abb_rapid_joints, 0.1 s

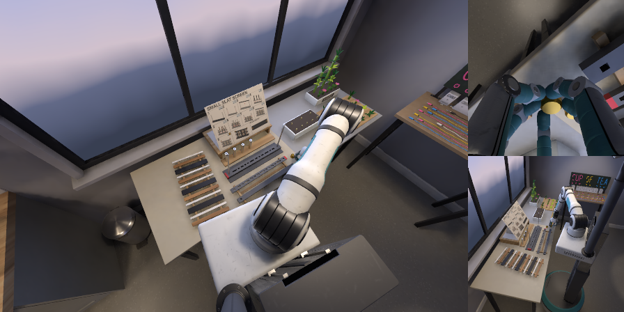R joints 60 70 83 14 23 -78, 377 -499 44, 13 -4 -99, 99 9 12, 30, tips 0 -14 142, 13 -6 143, 19 21 145, -18 19 145, -13 -5 142. Torso joints 861. Base. Camera 6 154 1015, 50 -22 -83, -41 -91 0
MoveAbsJ [59.9,69.6,82.9,13.9,22.5,-77.5], vmax, fine, tool0;
g_MoveTo 29.9;
Set_thumb [0.0,-14.1,142.4];
Set_index [13.0,-5.9,143.2];
Set_middle [18.7,21.0,144.8];
Set_ring [-18.2,19.5,144.7];
Set_little [-13.3,-5.1,142.4];
Set_torso [861.5];
Set_base [0.0,0.0,0.0];

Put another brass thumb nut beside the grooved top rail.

MoveAbsJ [59.9,70.0,82.6,14.0,22.5,-77.7], vmax, fine, tool0;
g_MoveTo 15.3;
Set_thumb [0.0,-13.8,142.3];
Set_index [9.0,-3.2,140.4];
Set_middle [12.4,17.0,141.3];
Set_ring [-10.6,14.9,141.1];
Set_little [-10.0,-3.3,140.4];
Set_base [-0.1,0.0,0.0];
